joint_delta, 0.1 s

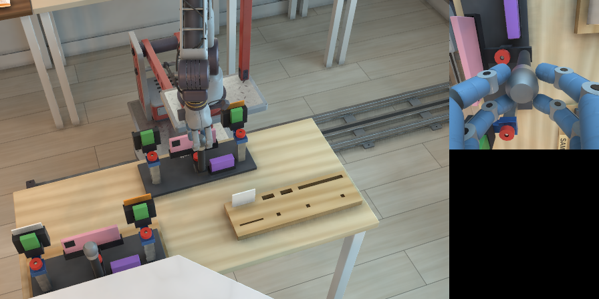R joints 20 2 122 1 58 -17, 674 -123 197, -3 3 -100, 100 -5 -3, 24, tips 19 -21 146, 18 20 146, -18 17 145, -18 -19 146. Torso joints 272. Base. Camera 1684 -419 1311, -63 23 -74, 35 94 0

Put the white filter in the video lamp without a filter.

R500495493500512500502t501500500i500503500m500504501r500497500 B500500500
